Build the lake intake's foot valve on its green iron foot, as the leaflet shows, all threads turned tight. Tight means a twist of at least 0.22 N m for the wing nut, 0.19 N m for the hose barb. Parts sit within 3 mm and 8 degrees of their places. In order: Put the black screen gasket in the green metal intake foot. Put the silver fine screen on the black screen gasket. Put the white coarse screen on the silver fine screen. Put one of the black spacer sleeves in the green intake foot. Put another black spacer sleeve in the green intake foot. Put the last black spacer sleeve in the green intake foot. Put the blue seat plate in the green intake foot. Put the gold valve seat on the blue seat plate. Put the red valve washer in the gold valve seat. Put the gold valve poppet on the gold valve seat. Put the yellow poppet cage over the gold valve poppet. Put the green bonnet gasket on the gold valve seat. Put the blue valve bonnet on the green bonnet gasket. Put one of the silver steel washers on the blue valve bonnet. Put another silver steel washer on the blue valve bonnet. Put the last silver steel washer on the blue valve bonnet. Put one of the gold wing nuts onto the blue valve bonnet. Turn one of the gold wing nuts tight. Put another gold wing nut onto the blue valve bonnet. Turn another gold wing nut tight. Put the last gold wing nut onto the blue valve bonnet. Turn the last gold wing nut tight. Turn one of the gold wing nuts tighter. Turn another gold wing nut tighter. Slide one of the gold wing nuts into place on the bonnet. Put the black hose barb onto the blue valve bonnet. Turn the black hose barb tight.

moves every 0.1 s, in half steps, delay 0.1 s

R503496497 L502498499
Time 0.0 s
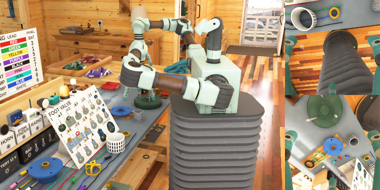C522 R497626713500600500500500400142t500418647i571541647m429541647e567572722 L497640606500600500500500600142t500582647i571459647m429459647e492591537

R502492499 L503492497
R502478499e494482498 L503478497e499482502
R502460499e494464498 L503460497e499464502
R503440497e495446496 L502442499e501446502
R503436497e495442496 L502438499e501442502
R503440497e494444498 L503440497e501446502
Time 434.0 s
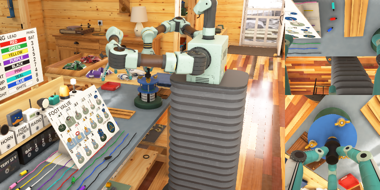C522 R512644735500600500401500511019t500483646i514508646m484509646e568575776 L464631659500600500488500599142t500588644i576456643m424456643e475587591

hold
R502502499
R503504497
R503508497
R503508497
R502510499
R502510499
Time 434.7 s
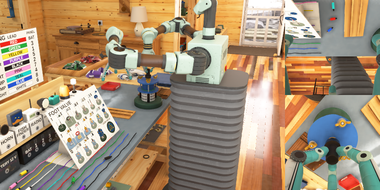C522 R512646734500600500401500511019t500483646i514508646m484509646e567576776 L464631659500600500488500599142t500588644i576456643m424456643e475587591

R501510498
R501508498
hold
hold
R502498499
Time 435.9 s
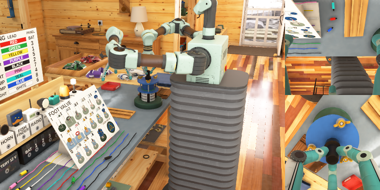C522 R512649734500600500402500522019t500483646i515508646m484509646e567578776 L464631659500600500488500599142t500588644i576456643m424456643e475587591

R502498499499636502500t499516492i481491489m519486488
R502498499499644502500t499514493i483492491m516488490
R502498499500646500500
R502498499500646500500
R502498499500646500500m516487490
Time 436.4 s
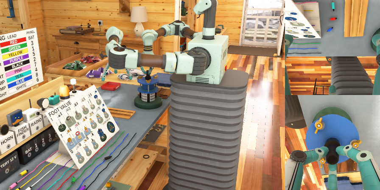C522 R511649734500600500460500592019t500483646i515508646m485509646e567582777 L464631659500600500488500599142t500588644i576456643m424456643e475587591

R502498499500646500500
R502498499500646500500
R502498499500646500500i482492490m517486489
R503498497502646501500i483493491m515487490
R503498497502646501500i482492490m517487489
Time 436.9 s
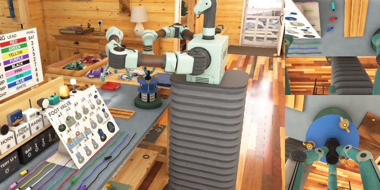C522 R511649735500600500562500579019t500483646i515508646m485509646e567588778 L464631659500600500488500599142t500588644i576456643m424456643e475587591

R503498497500646500500i483493491m515487490
R503498497500646500500t500516492i481491489m518486488
R503498497500646500500t500518491i478490487m520484486
R503498497500646500500t500520489i476489485m523483484
R503498497500646500500
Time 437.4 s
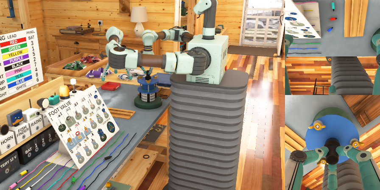C522 R512649735500600500599500483019t500483646i515508646m485509646e567594778 L464631659500600500488500599142t500588644i576456643m424456643e475587591

R501498496500646500500
R501498496500646500500m522484484
R501498498500646500500
R501498498500646500500
R501498498500646500500
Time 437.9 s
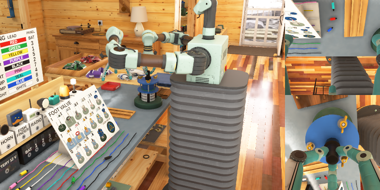C522 R512649735500600500532500405018t500483646i515508646m485509646e566600778 L464631659500600500488500599142t500588644i576456643m424456643e475587591

R501498498500646500500t500514493i483493491m516487490e490540491
R501498498500646500500t500513493m515487490
R501498498500644500500
R501498498500644500500
R502498499500646500500t500514493m516487490
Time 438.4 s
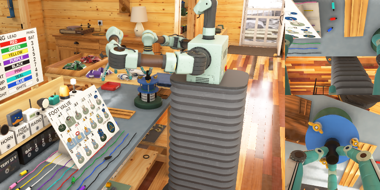C522 R512649734500600500432500426019t500482646i515508646m484509646e565608776 L464631659500600500488500599142t500588644i576456643m424456643e475587591

R502498501502638501500t500516492i481492489m518486488
R502498499502598501500t500515492i482493490m516487489
R502498499500552500500t500516492i481492489m518486488
Rt500518491i479490487m520485486
Rt500515493i482492490m517487489
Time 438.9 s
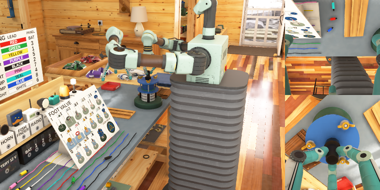C522 R512649734500600500400500501019t500482646i515508646m484509646e564614775 L464631659500600500488500599142t500588644i576456643m424456643e475587591

hold
Rt500516492i481492489m518486488
R502496501t500508496i490496495m509492495
R502496501500498500500t500501500i499500500m501500500
R502494501500492500500t500499500i501501500m499501500
R502496501502486501500t500497500i502501500m498501500
R502496501502470501500t500496499i503502499m497501499
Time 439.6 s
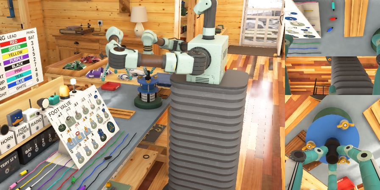C522 R512649734500600500400500501023t500481646i517509647m483510646e564614775 L464631659500600500488500599142t500588644i576456643m424456643e475587591

R502496499500448500500t500495500i505503500m495502500
R502496499500420500500i506504500
R503498497500390500500t500497501i504503501m497502501
R503498497500370500500i502501500
R502496499500358500500
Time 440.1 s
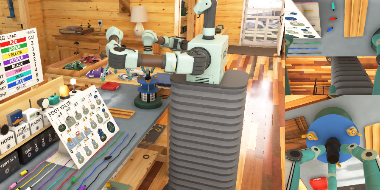C522 R512649735500600500419500442035t500475646i523513647m478512646e565609776 L464631659500600500488500599142t500588644i576456643m424456643e475587591

R501496498500356500500t500499500
R501496498500354500500
R501498498500354500500
R502498499500354500500
R502498499500354500500
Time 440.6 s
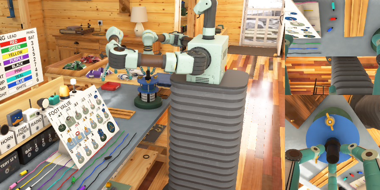C522 R512649735500600500501500400035t500474646i523513646m478512647e566602778 L464631659500600500488500599142t500588644i576456643m424456643e475587591

R502496499500354500500
R502496499500354500500
R502496499500356500500
R503498497500356500500
R501498496500354500500
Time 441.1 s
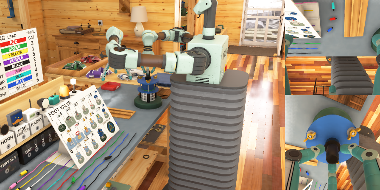C522 R512649735500600500588500453035t500474646i523513646m478512647e567595778 L464631659500600500488500599142t500588644i576456643m424456643e475587591

R501498498500354500500
R501496498502354501500
R502496499500354500500
R503496497500354500500
R502496499500354500500
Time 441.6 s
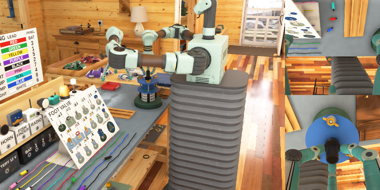C522 R512649735500600500583500556035t500474646i523513646m478512647e567588778 L464631659500600500488500599142t500588644i576456643m424456643e475587591

R502498499500354500500
R502498499500354500500
R502498499500354500500
R501496498500354500500
R501496498500354500500
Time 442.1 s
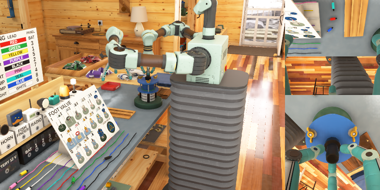C522 R512649735500600500491500600035t500474646i523513646m478512647e567583777 L464631659500600500488500599142t500588644i576456643m424456643e475587591

R502496499500354500500
R502498499500354500500
R502498499500354500500
R502498499500354500500
R501496498500380500500
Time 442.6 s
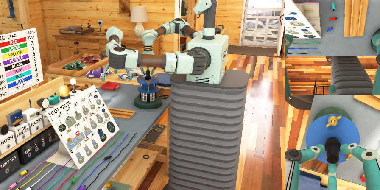C522 R512649735500600500404500529035t500474646i523513646m478512647e567577776 L464631659500600500488500599142t500588644i576456643m424456643e475587591

R501496496500426500500
hold
hold
R502498499
hold
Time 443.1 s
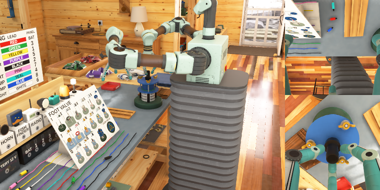C522 R512649735500600500400500497035t500474646i523513646m478512647e567576776 L464631659500600500488500599142t500588644i576456643m424456643e475587591

Rt500504500i497498500m504498500
Rt500510500i491495500
Rt500510500m505498500
Rt500505500i496498500m505498500
R501498498500506500500t500499500m504498500
R501498498500518500500t500505498i494497497m505497498
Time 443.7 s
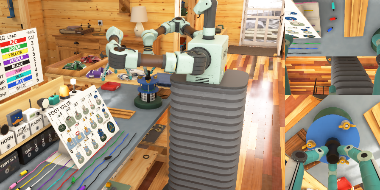C522 R512649735500600500400500497023t500482647i517510647m483510647e567576776 L464631659500600500488500599142t500588644i576456643m424456643e475587591

R501498498500538500500t500514494i484491491m513492492
R502498499502574501500t500517492i480489489m516490490
R502498499502610501500t500515493i482491490m514491491
R501498498500636500500t500513493i483492491m513491492
R501498498499646502500m513490492
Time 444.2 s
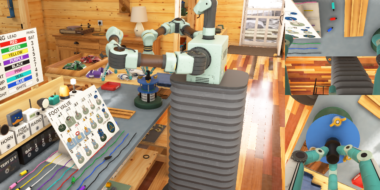C522 R512649734500600500415500552019t500483646i516508646m485510646e567578776 L464631659500600500488500599142t500588644i576456643m424456643e475587591

R500498500499648502500t500512494i484492492m512491493
R502498499500648500500t500513494i483492491m513490492
R502498501500650500500i484492492m512491493
R502498499500650500500t500514494i483492491m513490492
R502498501500650500500t500513494i484492492m512491493
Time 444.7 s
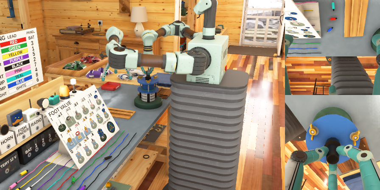C522 R512649734500600500496500600019t500483646i516508646m485509646e567582777 L464631659500600500488500599142t500588644i576456643m424456643e475587591

R502498499500648500500t500515493i482491490m514490491
R502498499500648500500t500514493i483492491m513490492
R502498499502650501500
R502498499500650500500t500513494i484493492m512491493
R502498499500650500500i484492492m513490492
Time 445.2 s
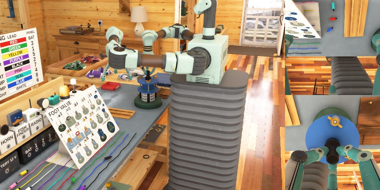C522 R512649734500600500587500549019t500483646i516508646m485509646e567588778 L464631659500600500488500599142t500588644i576456643m424456643e475587591

R502498499500648500500t500515493i482491490m515489491
R502498499500648500500t500513494i484492492m513490492
R502498499500648500500t500515493i482491490m515489491
R502498499500648500500t500513494i484492492m513490492
R502498499500650500500t500515493i482491490m515489491
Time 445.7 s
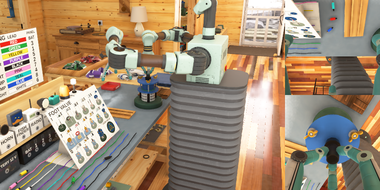C522 R512649735500600500584500445019t500483646i515508646m485509646e567594778 L464631659500600500488500599142t500588644i576456643m424456643e475587591

R502498499500650500500t500513494i484492492m512490492
R502498499500650500500t500515493i482491490m514489491
R502498499500648500500t500516492i480490489m516488490
R502498499500648500500t500517492i480489488m518487489
R501498498500648500500t500514493i483490490m515489491
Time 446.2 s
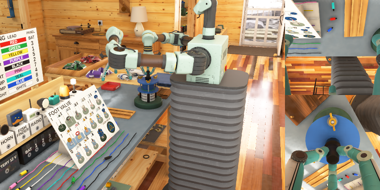C522 R512649735500600500489500401019t500483646i515509646m485509646e566601778 L464631659500600500488500599142t500588644i576456643m424456643e475587591

R501498498500648500500t500512495i486492493m511490493
R501498498500648500500e489544488
R501498498500650500500
R501498498500642500500
R502498499502600501500t500513494i484492492m512490493
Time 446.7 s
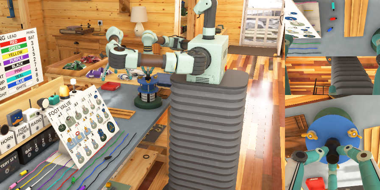C522 R512649735500600500407500464019t500483647i516508646m485509646e565609776 L464631659500600500488500599142t500588644i576456643m424456643e475587591

R502498499502554501500t500515493i482491491m514489492
Rt500516492i481491489m515488490
Rt500514493i483492491m513489492
Rt500511495i487494494m509491495
Rm510491494
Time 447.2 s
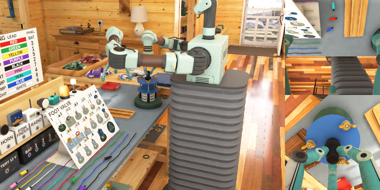C522 R512649734500600500400500497019t500483647i516508646m484509646e564612775 L464631659500600500488500599142t500588644i576456643m424456643e475587591

R501498498499498502500t500506497i493496497m505495497
R501498498499496502500t500501500i499500500m501500500
R502498499500492500500t500499500i501501500m499501500
R502498499500486500500t500498500i502501500m498502500
R502500499500470500500t500497499i503502499m497502499
R501500498500448500500t500493500i506503500m494503500
